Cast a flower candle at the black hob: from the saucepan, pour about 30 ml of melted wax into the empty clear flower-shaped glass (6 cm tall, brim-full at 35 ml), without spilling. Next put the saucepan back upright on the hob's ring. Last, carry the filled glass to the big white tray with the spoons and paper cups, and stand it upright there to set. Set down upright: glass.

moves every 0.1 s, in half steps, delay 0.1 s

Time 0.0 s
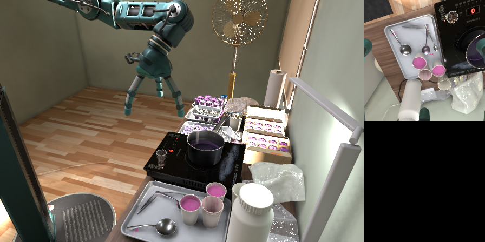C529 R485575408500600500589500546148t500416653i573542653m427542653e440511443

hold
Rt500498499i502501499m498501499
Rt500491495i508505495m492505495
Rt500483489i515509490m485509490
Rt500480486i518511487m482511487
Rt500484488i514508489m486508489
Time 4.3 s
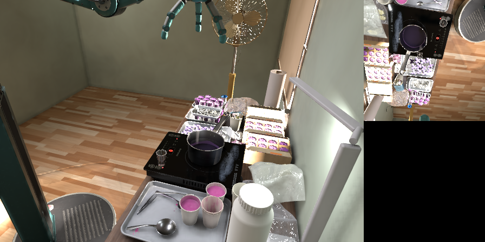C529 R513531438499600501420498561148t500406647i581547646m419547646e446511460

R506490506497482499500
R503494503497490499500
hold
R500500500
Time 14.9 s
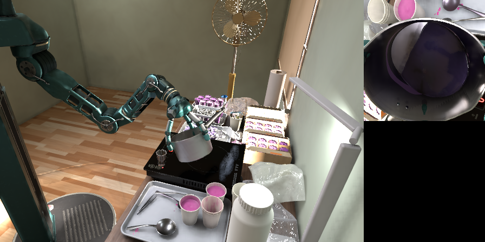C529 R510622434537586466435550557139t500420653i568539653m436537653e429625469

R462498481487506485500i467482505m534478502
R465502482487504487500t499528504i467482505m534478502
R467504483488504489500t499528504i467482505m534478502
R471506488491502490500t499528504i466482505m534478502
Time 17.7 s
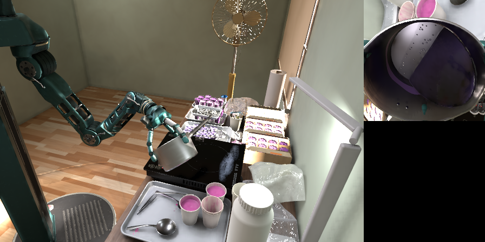C529 R496625426551569449450573548138t500420652i568539653m436537653e408642471

R497496503496500495500t499527505i466483505m534476502
R498496501t499527505i466483505m534476502
Rt499527505i466483505m534476502
Rt499527505i466483505m534476502
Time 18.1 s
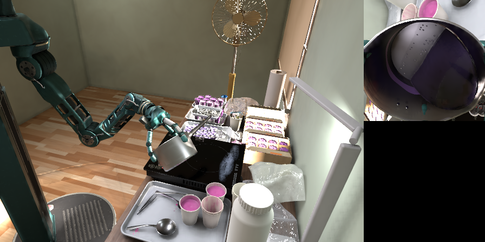C529 R496625426553566447452575546138t500420652i568539653m436537653e407643472

Rt499527505i466483505m534476502
Rt499527505i466484505m534476502
Rt499527505i466484505m534476502
Rt499527505i466484505m534476502
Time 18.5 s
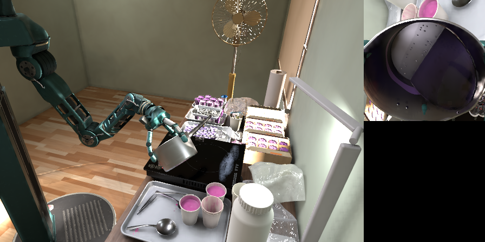C529 R496625426553566447452575546138t500420652i568539653m436537653e407643472

Rt499527505i466484505m534476502
Rt499527505i466484505m534476502
Rt499527505i466484505m534476502
Rt499527505i466484505m534476502
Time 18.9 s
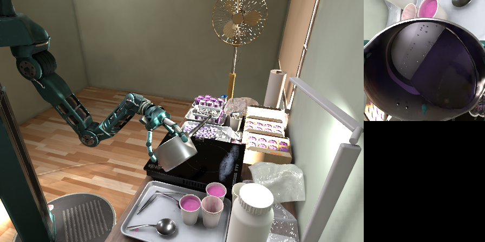C529 R496625426553566447452575546138t500420652i568539653m436537653e407643472

Rt499527505i466484505m534476502
Rt498527505i466484505m534476502
Rt498527505i466484505m534476502
Rt498527505i467484505m534476502
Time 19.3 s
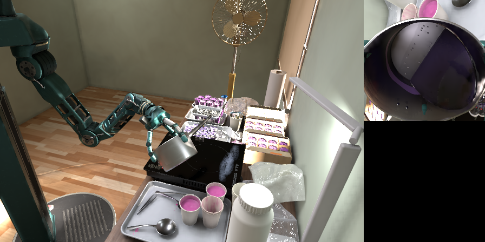C529 R496625426553566447452575546138t500420652i568539653m436537653e407643472

Rt498527505i467484505m534476502
Rt498527505i467484505m534476502
Rt498527505i467484505m534476502
Rt498527505i467484505m534476502
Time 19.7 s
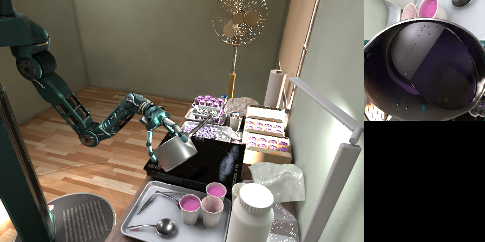C529 R496625426553566447452575546138t500420652i568539653m436537653e407643472

Rt498527505i467484505m534476502
Rt498527505i467484505m534476502
R496494501t498527505i467485505m534476502
Rt498527505i467485505m534476502
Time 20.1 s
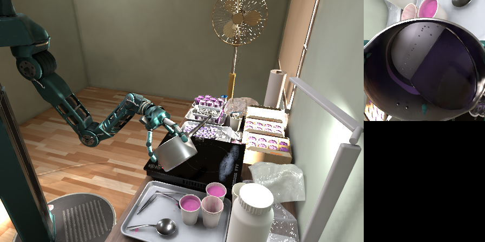C529 R496625426553566447452575546138t500420652i568539653m436537653e407643472

Rt498527505i467485505m534476502
Rt498527505i467485505m534476502
Rt498527505i467485505m534476502
Rt498527505i467485505m534475502
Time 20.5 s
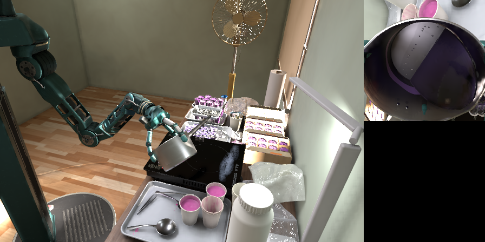C529 R496625426553566447452575546138t500420652i568539653m436537653e407643472

Rt498527505i467485505m534475502
Rt498527505i467485505m534475502
R498496501499500496500t498527505i467485505m534475502
Rt498527505i467485505m534475502
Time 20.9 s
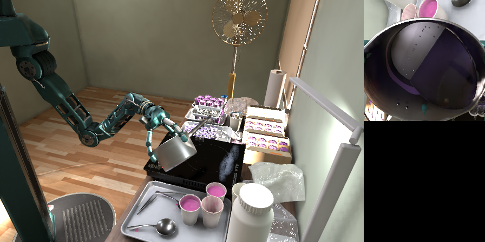C529 R496625426553566447452575546138t500420652i568539653m436537653e407643472

Rt498527505i467485505m534475502
Rt498527505i467485505m534475502
Rt498527505i467485505m534475502
Rt498527505i467485505m534475502
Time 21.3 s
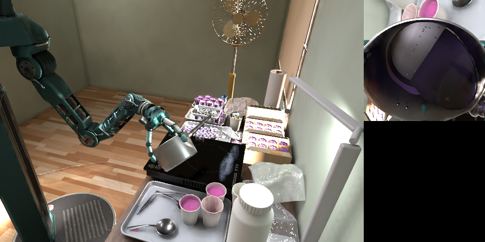C529 R496625426554566447453575546138t500420652i568539653m436537653e406643472

Rt498527505i467485505m534475502
R499494503t498527505i467485505m534475502
Rt498527505i467486505m534475502
Rt498527505i468486505m534475502
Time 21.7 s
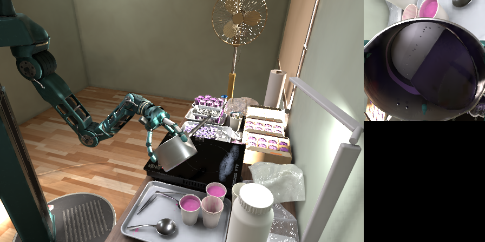C529 R496625426554566447453575546138t500420652i568539653m436537653e406643472

Rt498527504i468486505m534475502
Rt498527504i468486505m534475502
Rt498526505i468486505m534475502
Rt498526505i467486505m534475502
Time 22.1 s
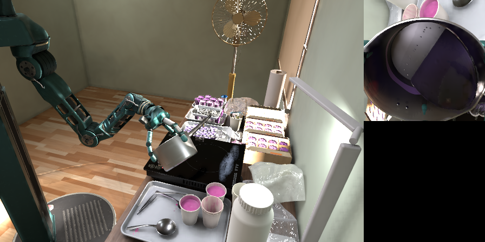C529 R496625427554566447453575546138t500421652i568539653m436537653e406643472

Rt498526505i467486505m534475502
R498496501497500499500t498526505i468486505m534475502
Rt498526505i468486505m535475502
Rt498527505i468486505m534475502
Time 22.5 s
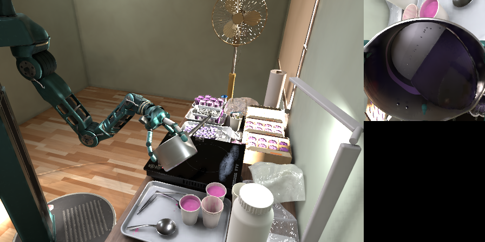C529 R496625426554565446453576545138t500420652i568539653m436537653e406643472

Rt498527505i468486505m534475502
Rt498526505i468486505m535475502
Rt498526505i468486505m535475502
Rt498526505i468486505m535475502
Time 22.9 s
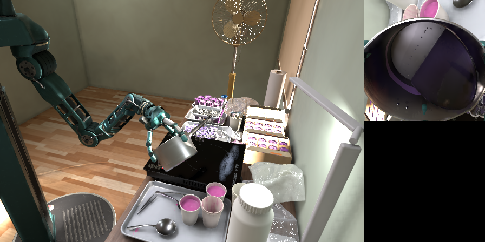C529 R496625426553565446453576545138t500420652i568539653m436537653e406643472

Rt498526505i468486505m534475502
Rt498526505i468486505m535475502
Rt498526505i468487505m535475502
Rt498526505i468487505m535475502
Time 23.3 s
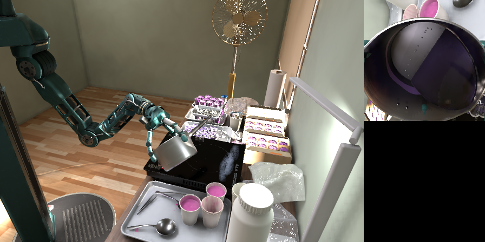C529 R496625426553565446453576545138t500420652i568539653m436537654e406643472

Rt498526505i468487505m535475502
Rt498526505i468487505m535475502
Rt498526505i468487505m535475502
R496494501t498526505i468487505m535475502
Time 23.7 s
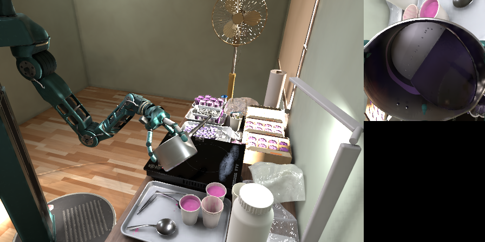C529 R496625426553565446453576545138t500420652i568539653m436537654e406643472

Rt498526505i468487505m535474502
Rt498526505i468487505m535474502
Rt498526505i468487505m535474502
Rt498526505i469487506m535474502
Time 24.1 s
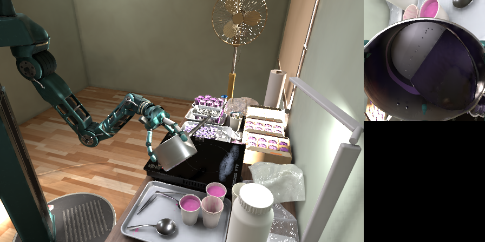C529 R496625426554565446453576545138t500420652i568539653m436537654e406643472

Rt498526505i469487506m535474502
Rt498526505i469487505m535474502
R499496503499500496500t498526505i468487505m535474502
Rt498526505i468487506m535474502
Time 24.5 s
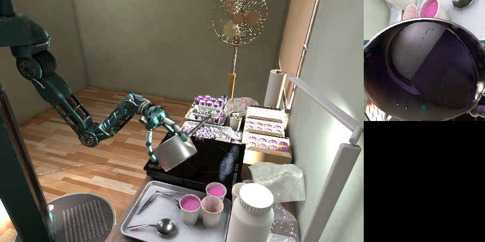C529 R496625426553565446453576545139t500420652i569540653m436537654e406643472

Rt498526505i469487506m535474502
Rt498526505i469487506m535474502
Rt498526505i468487506m535474502
Rt498526505i468487506m535474502
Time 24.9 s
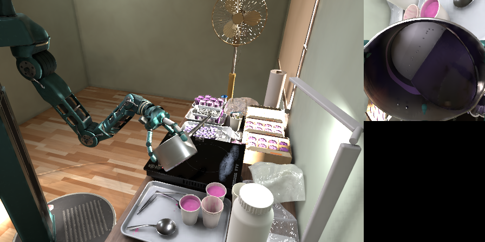C529 R496625427554565446454576545139t500420652i569540653m436537654e406643472

Rt498526505i468487506m535474502
Rt498526505i468487506m535474502
Rt498526505i468487506m535474502
Rt498526505i468487506m535474502
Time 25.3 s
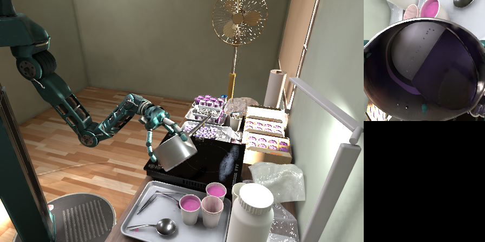C529 R496625427554565446454576545139t500420652i569540653m436537654e406643472

R496496501t498526505i468487506m535474502
Rt498526505i468487506m535474502
Rt498526505i468487506m535474502
Rt498526505i468487506m535474502
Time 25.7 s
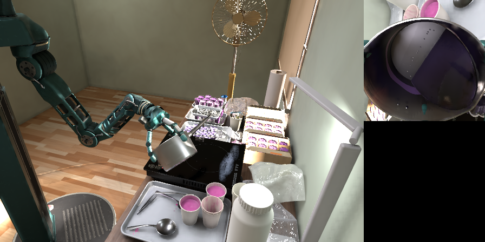C529 R496625427554565446454576545139t500420652i569540653m436537654e406643472

Rt498526505i468487506m535474502
Rt498526505i468487506m535474502
R498494501497500499500t498526505i468487506m535474502
Rt498526505i468487506m535474502
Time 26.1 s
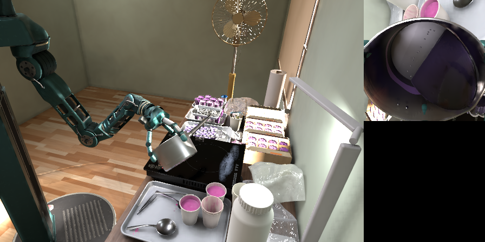C529 R496625427554565446454576545139t500420652i569540653m436537654e406643472

Rt498526505i468487506m535474502
Rt498526505i468487506m535474502
Rt498526505i468487506m535474502
Rt498526505i468487506m535474502
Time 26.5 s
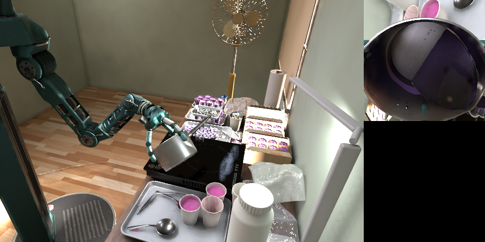C529 R496625426554564446453577544139t500420652i569540653m436537654e406643472

Rt498526505i468487506m535474502
Rt498526505i468487506m535474502
Rt498526505i468488506m535474502
Rt498526505i468488506m535474502
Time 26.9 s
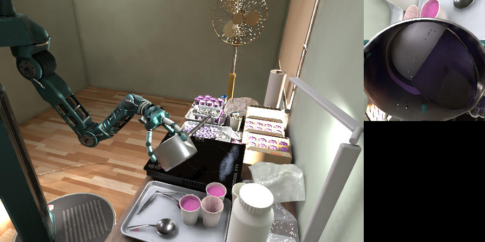C529 R496625426554564446453577544139t500420652i569540653m436537654e406643472

Rt498526505i468488506m535474502
Rt498526505i468488506m535474502
Rt498526505i468488506m535474502
Rt498526505i468488506m535474502
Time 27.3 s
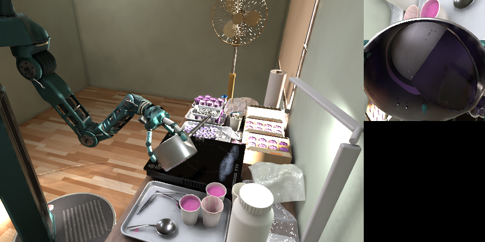C529 R496625426554564446453577544139t500420652i569540653m436537654e406643472

Rt498526505i468488506m535474502
Rt498526505i468488506m535474502
Rt498526505i468488506m535474502
Rt498526505i468488506m535474502
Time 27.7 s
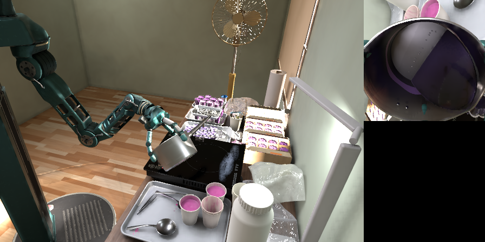C529 R496625426554564446453577544139t500420652i569540653m436537654e406643472

Rt498526505i468488506m535474502
R496496501499500496500t498526505i468488506m535474502
Rt498525505i468488506m535474502
Rt498525505i468488506m535474502
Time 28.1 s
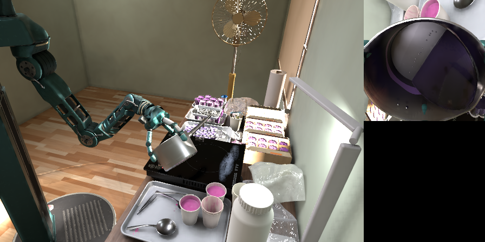C529 R496625426555564446454577544139t500420652i569540653m436537654e405644472

Rt498525505i468488506m535474502
Rt498526505i468488506m535474502
R499496503t498526505i468488506m535474502
Rt498525505i468488506m535474502
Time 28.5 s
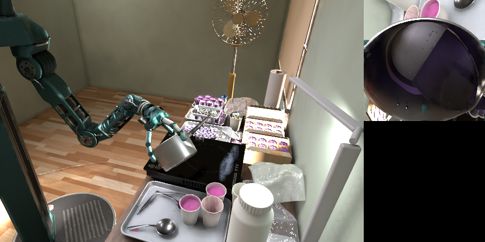C529 R495625426555563445454577544139t500420652i569540653m436537654e405644472

Rt498525505i468488506m535474502
Rt498525505i468488506m535474502
Rt498525505i468488506m535474502
Rt498525505i468488506m535474502
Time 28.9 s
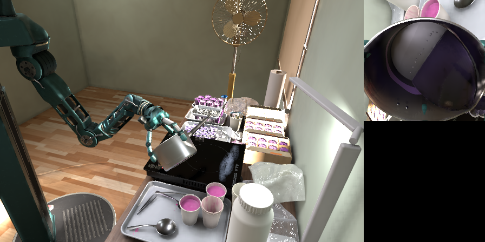C529 R496625427555563445454577544139t500420652i569540653m436537654e405644472

Rt498525505i468488506m535474502
Rt498525505i468488506m535474502
Rt498525505i468488506m535474502
Rt498525505i468488506m535474502
